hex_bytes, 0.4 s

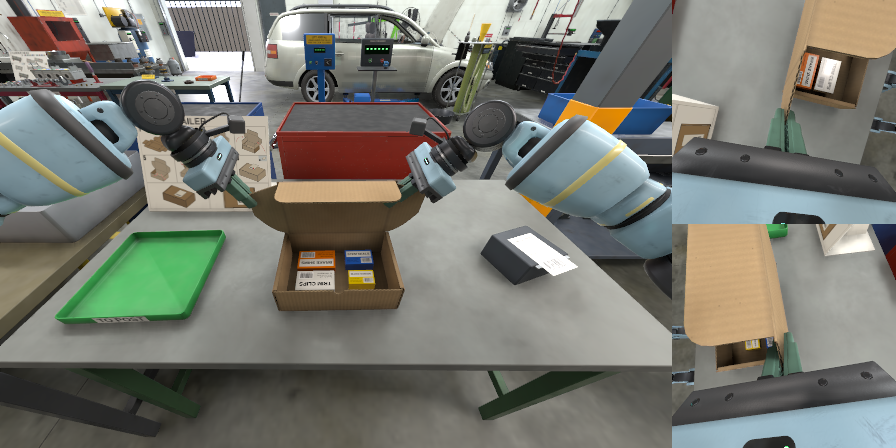R 117 282 400, -65 76 9, -3 -15 99, 3. L -182 277 391, 42 89 16, 5 15 -99, 2. Base. Head 0 41. Camera 474, 0 66 75, 100 0 0

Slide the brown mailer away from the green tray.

800800800800800800FFF800800800800800800FFF6A04D1808800800
